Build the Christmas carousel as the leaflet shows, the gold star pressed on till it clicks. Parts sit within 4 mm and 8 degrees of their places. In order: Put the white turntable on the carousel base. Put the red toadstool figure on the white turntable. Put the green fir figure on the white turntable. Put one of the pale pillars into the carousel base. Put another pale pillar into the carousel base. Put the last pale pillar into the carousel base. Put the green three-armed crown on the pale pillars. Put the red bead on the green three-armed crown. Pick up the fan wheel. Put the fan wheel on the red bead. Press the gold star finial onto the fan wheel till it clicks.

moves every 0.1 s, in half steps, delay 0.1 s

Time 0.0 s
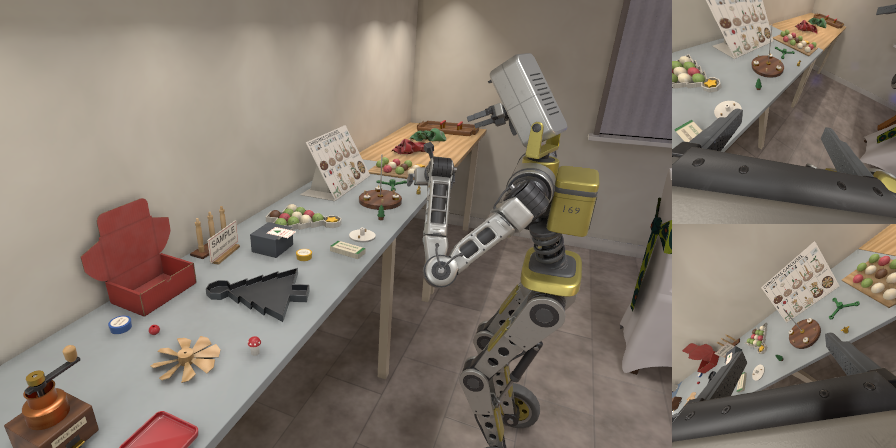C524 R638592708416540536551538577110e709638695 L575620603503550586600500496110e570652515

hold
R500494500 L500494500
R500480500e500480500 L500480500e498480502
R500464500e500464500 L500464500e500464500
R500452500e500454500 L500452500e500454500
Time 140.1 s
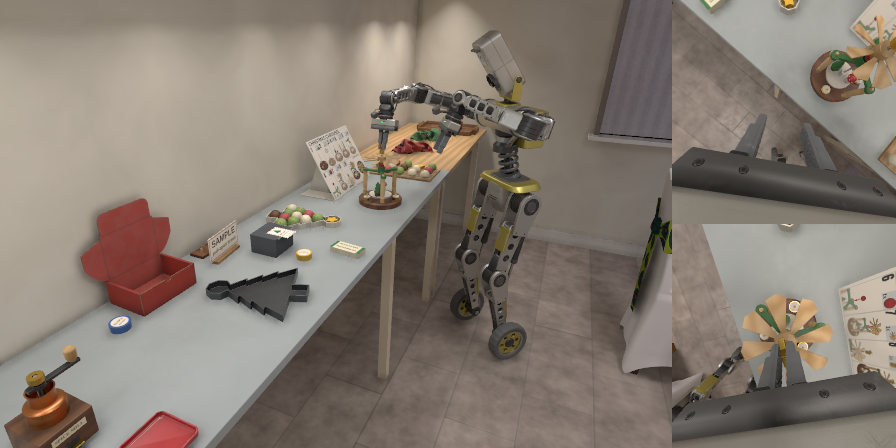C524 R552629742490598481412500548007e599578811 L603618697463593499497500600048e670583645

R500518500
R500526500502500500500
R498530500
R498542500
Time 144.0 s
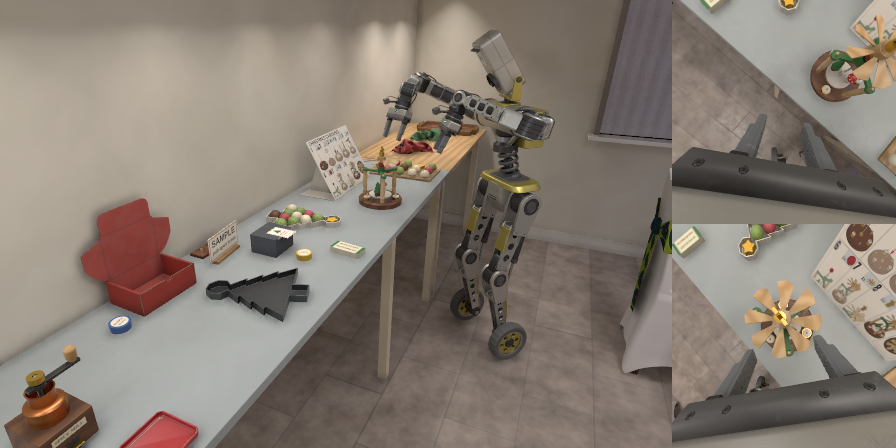C524 R563618750469593479443500582080e605568830 L603618697463593499497500600048e670583645

hold
hold
hold
hold
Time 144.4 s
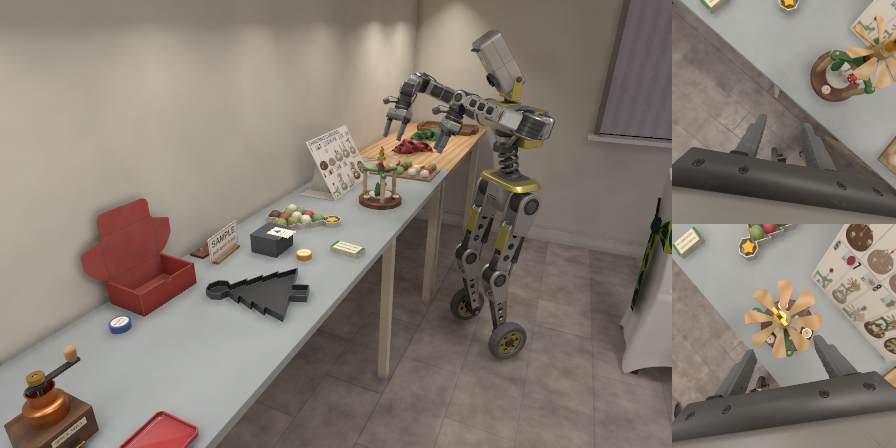C524 R563618750469593479443500582080e605568830 L603618697463593499497500600048e670583645

hold
hold
hold
hold
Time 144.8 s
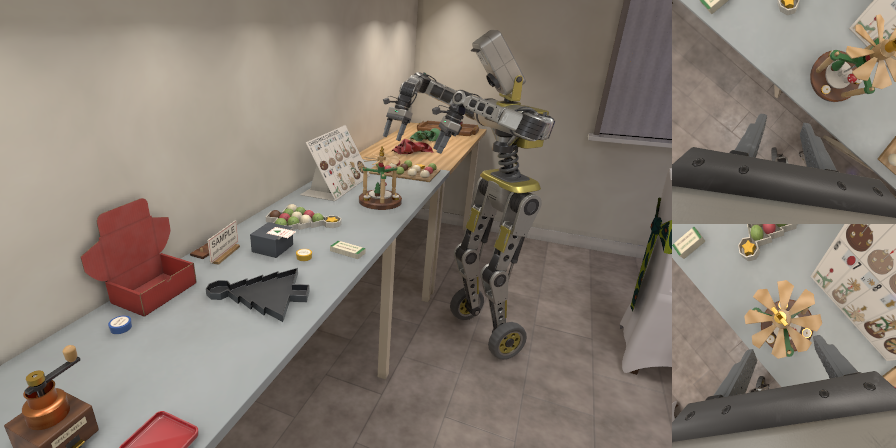C524 R563618750469593479443500582080e605568830 L603618697463593499497500600048e670583645

done
